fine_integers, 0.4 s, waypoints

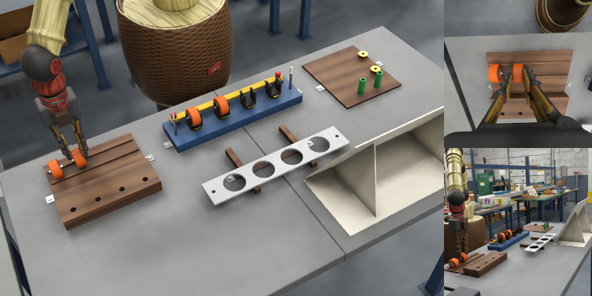R 315 -572 73, -1 0 -100, 24 97 0, 24. Camera 1237 -832 992, -53 43 -73, 67 74 -5
31478,-57159,7341,-3733,-31123,26,2369

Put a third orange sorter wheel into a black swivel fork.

32334,-54696,14015,-3732,-31121,20,1375
